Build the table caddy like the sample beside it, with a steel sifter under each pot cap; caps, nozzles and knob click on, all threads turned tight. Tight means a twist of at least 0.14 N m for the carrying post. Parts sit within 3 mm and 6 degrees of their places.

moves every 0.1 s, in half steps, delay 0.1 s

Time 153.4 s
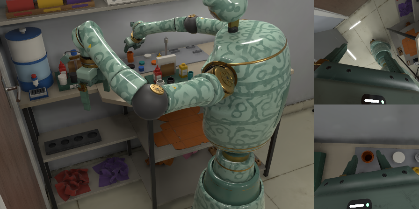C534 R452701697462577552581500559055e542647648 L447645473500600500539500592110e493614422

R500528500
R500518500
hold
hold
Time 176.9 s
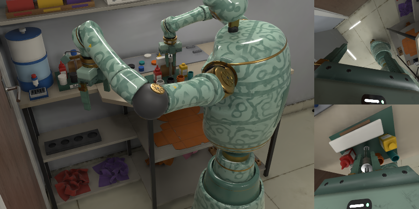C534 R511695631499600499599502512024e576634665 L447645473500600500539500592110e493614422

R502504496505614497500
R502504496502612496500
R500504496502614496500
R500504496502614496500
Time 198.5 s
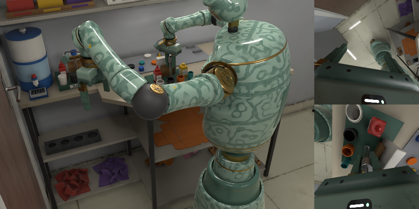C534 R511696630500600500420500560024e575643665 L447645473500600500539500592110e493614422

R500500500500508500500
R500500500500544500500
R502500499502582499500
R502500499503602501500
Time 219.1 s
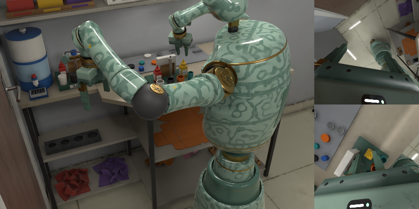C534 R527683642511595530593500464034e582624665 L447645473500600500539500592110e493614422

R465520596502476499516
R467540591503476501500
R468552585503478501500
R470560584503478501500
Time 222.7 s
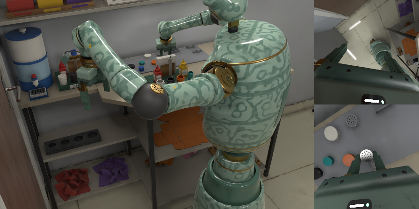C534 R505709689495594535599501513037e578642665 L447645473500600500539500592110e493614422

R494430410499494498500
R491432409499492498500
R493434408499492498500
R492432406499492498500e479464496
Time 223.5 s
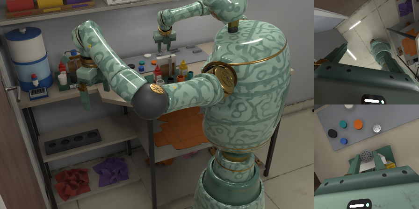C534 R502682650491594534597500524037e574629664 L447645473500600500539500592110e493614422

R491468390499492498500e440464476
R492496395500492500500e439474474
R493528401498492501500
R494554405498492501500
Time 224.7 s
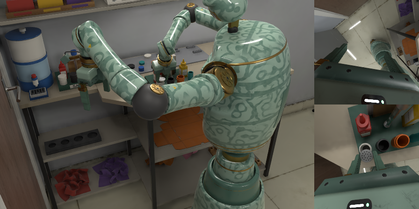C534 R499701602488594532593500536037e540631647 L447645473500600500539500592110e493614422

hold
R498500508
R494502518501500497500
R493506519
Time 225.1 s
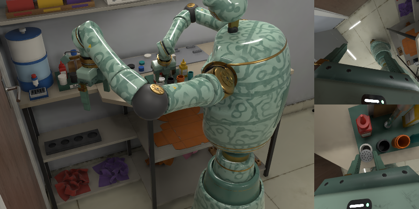C534 R499701603488594532593500536037e540632647 L447645473500600500539500592110e493614422

R493506516
R496506509
R499508506
R501510502
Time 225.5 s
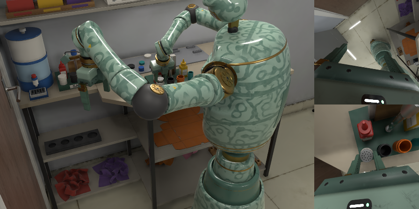C534 R497702606489594532593499536037e541633649 L447645473500600500539500592110e493614422

R500510500
R502508499
R502506499
R502504499
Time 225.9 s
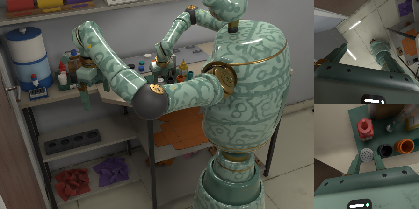C534 R497704606488594532593499536037e541635648 L447645473500600500539500592110e493614422

R502506499
hold
hold
R501504502499500498510
R501504502499500498507
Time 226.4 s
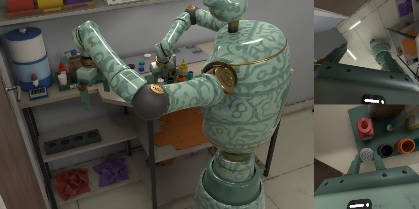C534 R497705606488594532593499536037e541635648 L447645473500600500539500592110e493614422

hold
hold
R502488499
R503472501
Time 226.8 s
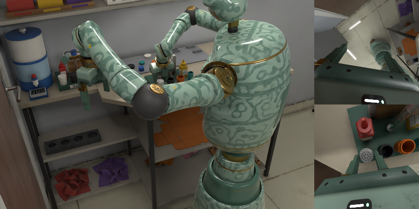C534 R497705606489594532593498536044e541635648 L447645473500600500539500592110e493614422

R512454512496500500500
R530442526491498496500
R547436542487498494500
R555438548484498493500
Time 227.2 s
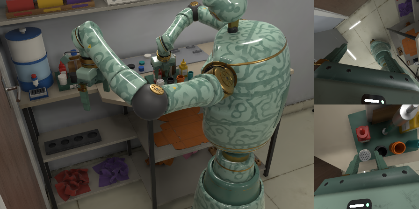C534 R500697609490595529593499537044e547630652 L447645473500600500539500592110e493614422

R557440552482500494472
R558438553481500493500
R561446554481498493500
R563460553481498493500
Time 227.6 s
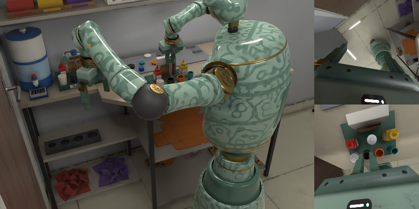C534 R511684620493598517593500538016e567625662 L447645473500600500539500592110e493614422

R563488553483498492500
R561522554483498492500
R551542544486498492500
R536540532490500495500
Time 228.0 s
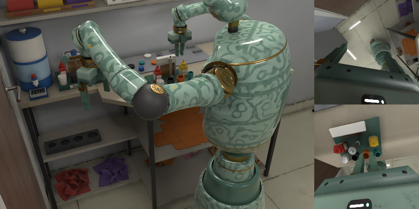C534 R524681632497600505592500540016e588629666 L447645473500600500539500592110e493614422

R519526516
R509510506499500498500
R503502501
hold
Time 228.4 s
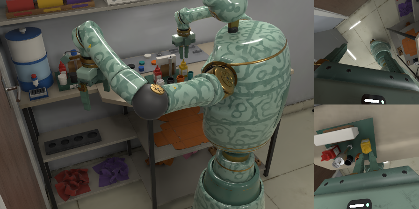C534 R529687636500600500592500540016e595633666 L447645473500600500539500592110e493614422

hold
R499504503
R499510506
R499518506
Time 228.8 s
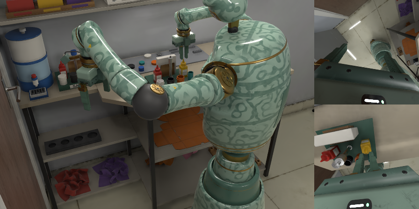C534 R529688637500600500592500540016e595633666 L447645473500600500539500592110e493614422

R500522504
R501524502
R502522499
R502516499
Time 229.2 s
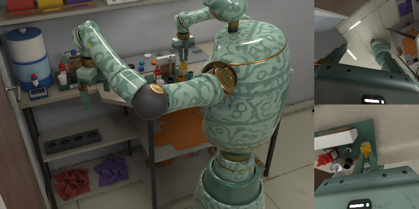C534 R528693637500600500592500540016e595634666 L447645473500600500539500592110e493614422

R502510499
R500510500
R502516499
R503520501
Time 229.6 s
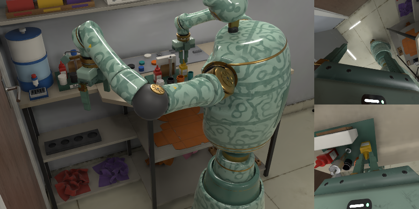C534 R528694637500600500592500540016e595635667 L447645473500600500539500592110e493614422

R503526501
R503528501
R503528501
hold
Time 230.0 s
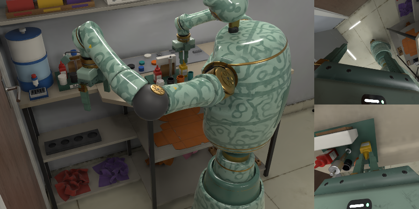C534 R528695637499600501592501540016e595635666 L447645473500600500539500592110e493614422

R503526501
R503518501
R503506501
R503490501
R502476499
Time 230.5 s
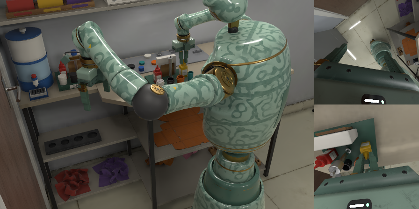C534 R528694637500600500592500540016e595635666 L447645473500600500539500592110e493614422

R500478500
R502490499
R500498500
hold
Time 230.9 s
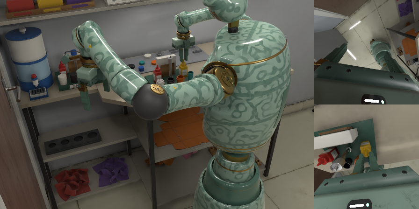C534 R529691637500600500592500540016e595635666 L447645473500600500539500592110e493614422

R500496500
R502482499
R500468500
R499462506
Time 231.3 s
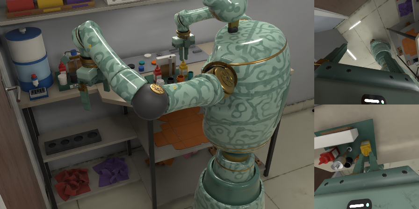C534 R529689637500600500592500540016e595634666 L447645473500600500539500592110e493614422

R493462516501500502500
R485476544504502502500
R475494574508502502500
R469514592509502504500
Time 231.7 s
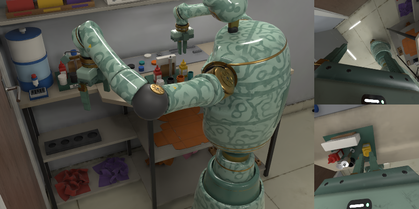C534 R526683644499600502592500539016e596632666 L447645473500600500539500592110e493614422

R469528594509502504534
R473548587509502504500
R475562578509502504500
R476572571509502504500
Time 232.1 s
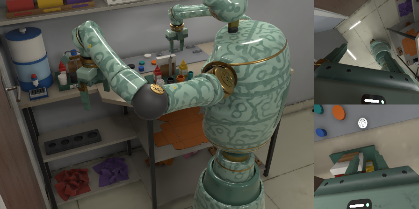C534 R520690662497600508593500538050e594635667 L447645473500600500539500592110e493614422

R476574568509502504500
R480574566509500504500e478518499
R481572561508500505500e478516499
R484558547507500503500
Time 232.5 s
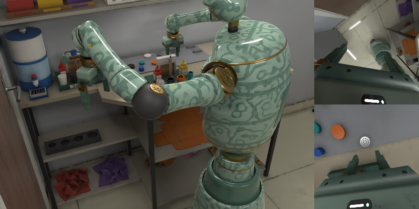C534 R514705677495599513593500537050e590639667 L447645473500600500539500592110e493614422

R489542532
R495522515504500502500
hold
R502500499
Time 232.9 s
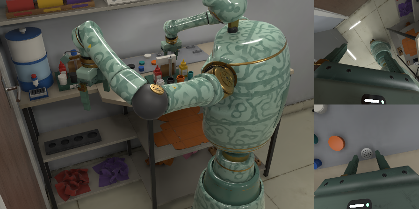C534 R512713683494599516593500537050e586642666 L447645473500600500539500592110e493614422

hold
hold
R500510500
R502518499
R502524499
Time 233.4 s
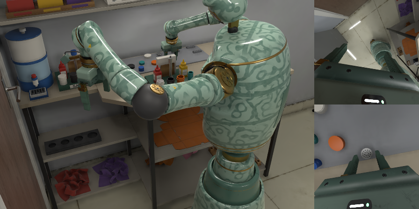C534 R512713683493598516593500537050e587642666 L447645473500600500539500592110e493614422

R502520499
R502514499
hold
R500502500
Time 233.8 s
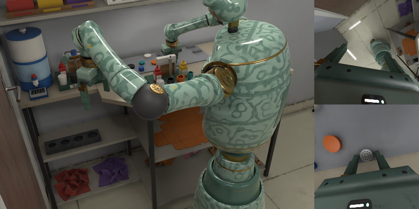C534 R513718683494598516593500537050e586644666 L447645473500600500539500592110e493614422

hold
R500500500500502500485
hold
R500498500500500500500
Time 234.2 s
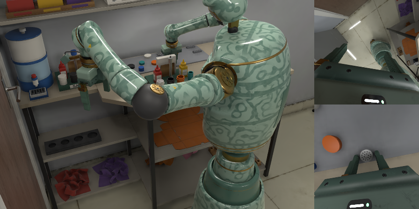C534 R512718683494598516593500536037e586644666 L447645473500600500539500592110e493614422

hold
R502488499
R501468497
R499444484500502500500
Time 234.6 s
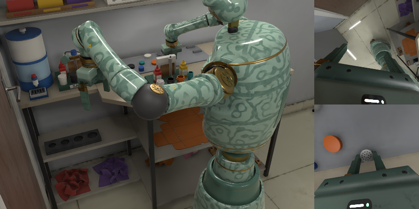C534 R512717682494598516593500536037e586643666 L447645473500600500539500592110e493614422

R499424463500504500500
R499414444500506500500
R497410434500506500500
R498412431500506500500
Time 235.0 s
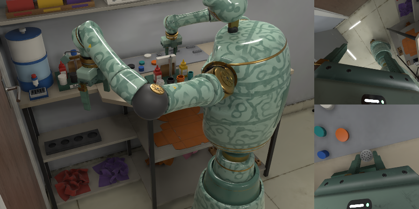C534 R512701674494598517594500533037e588639667 L447645473500600500539500592110e493614422

R497412429500506500500
R496416425499508498500
R496422418499508498500e472458496
R497434411500510500500e465454493
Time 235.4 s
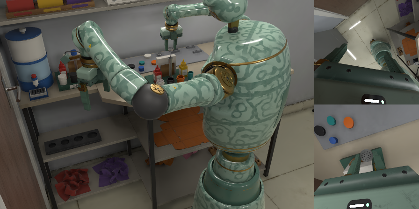C534 R512683659494598517596501528037e587633666 L447645473500600500539500592110e493614422

R497446403502510499500
R496460397499510498500
R495474393499510498500
R498500393500512500500
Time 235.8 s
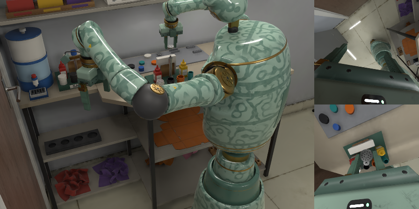C534 R512673638496598517598500522037e579624665 L447645473500600500539500592110e493614422

R498528398500512500500
R498556412500510500500
R499578426499506498500
R501588436497506499500
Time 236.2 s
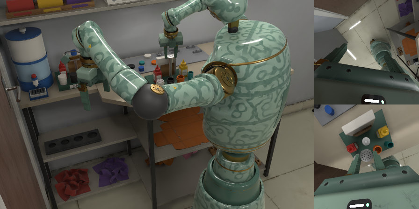C534 R511680618497598518599500514037e566620660 L447645473500600500539500592110e493614422

R502584445498506501500
R500572458
R501558476
R501538490
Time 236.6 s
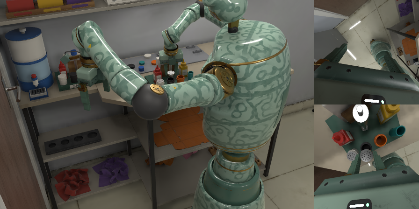C534 R511697608498598518599500511037e555628657 L447645473500600500539500592110e493614422

hold
hold
hold
R501502509
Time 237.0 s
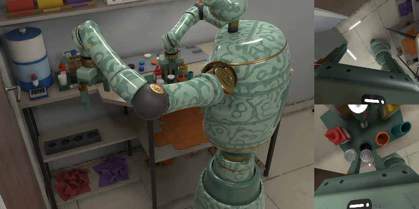C534 R511700607498599517599500511037e553631656 L447645473500600500539500592110e493614422

R500504519
R501506521497502499500
R501506516
R499508510
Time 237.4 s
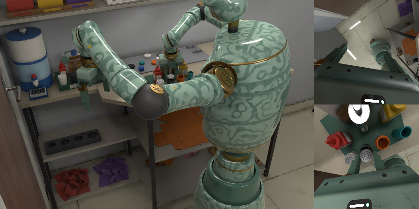C534 R511701611498599516599500511037e556632658 L447645473500600500539500592110e493614422

R499510503
R500512500
R500512500
R501510502
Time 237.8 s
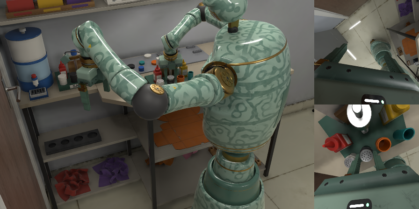C534 R511704612499599516599500511037e557634658 L447645473500600500539500592110e493614422

R503506501
R502506499
R502508499
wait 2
R503498501
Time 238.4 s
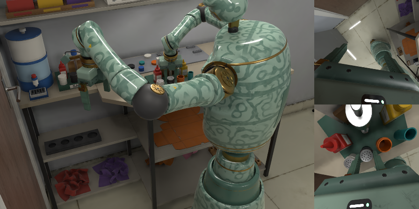C534 R511705612498599516599500511037e556635658 L447645473500600500539500592110e493614422

R503490501
R500486500
R501484497
R501488490
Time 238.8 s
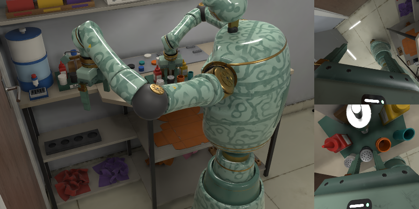C534 R511703612499599516599500511037e557634658 L447645473500600500539500592110e493614422

R501492483
R504496479
R504498479
R503498486
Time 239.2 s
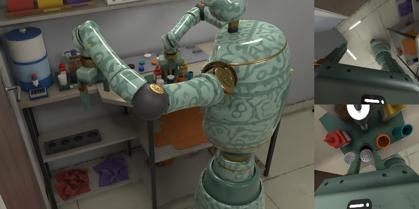C534 R511702609498599516599500511037e555633657 L447645473500600500539500592110e493614422

hold
hold
hold
R499500510499500498500
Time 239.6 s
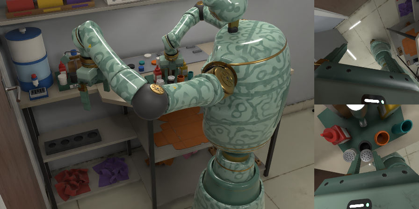C534 R511702607499599516599500511037e553632657 L447645473500600500539500592110e493614422

R498502520
R499502522497500499500
R501504516
R500504512
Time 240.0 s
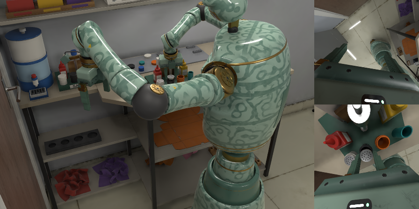C534 R511702611499599515599499511037e556633658 L447645473500600500539500592110e493614422

R499504506
R501506502
R503508501
R501504502
